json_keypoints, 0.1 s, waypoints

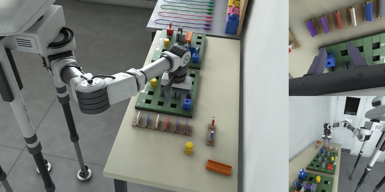R 683 34 931, 0 0 -100, -100 5 0, 48. Base. Camera 760 -872 1807, -16 71 -69, 98 22 0
{"arm": {"points": [683.5, 33.9, 1050.6, 717.5, 32.0, 930.6, 649.4, 35.3, 930.6]}, "base": [0.0, 0.0, 0.000]}

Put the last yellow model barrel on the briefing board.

{"arm": {"points": [693.4, 8.2, 1050.1, 727.2, 8.1, 930.0, 659.1, 7.9, 930.2]}, "base": [-0.3, -0.1, 0.000]}
